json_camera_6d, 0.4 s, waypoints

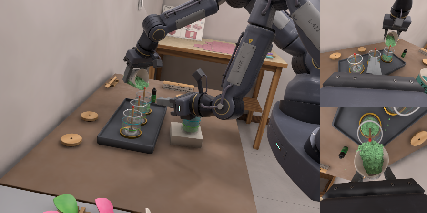R -104 -107 1097, -39 67 63, -74 17 -65, 51. L 4 -16 907, -78 -7 62, 61 -23 75, 0. Base. Camera 462, 12 -91 -39
{"right": {"position": [-0.104, -0.107, 1.097], "rotation": [0.542, 0.719, -0.434, -0.745, 0.172, -0.645], "gripper": 0.051}, "left": {"position": [0.004, -0.016, 0.907], "rotation": [-0.085, -0.971, -0.225, 0.615, -0.229, 0.755], "gripper": 0.000}, "base": [0.000, 0.000, 0.000]}

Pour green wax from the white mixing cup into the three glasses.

{"right": {"position": [-0.116, -0.110, 1.058], "rotation": [0.564, 0.675, -0.475, -0.745, 0.168, -0.646], "gripper": 0.046}, "left": {"position": [0.004, -0.016, 0.907], "rotation": [-0.085, -0.971, -0.224, 0.615, -0.228, 0.755], "gripper": 0.000}, "base": [0.000, 0.000, 0.000]}
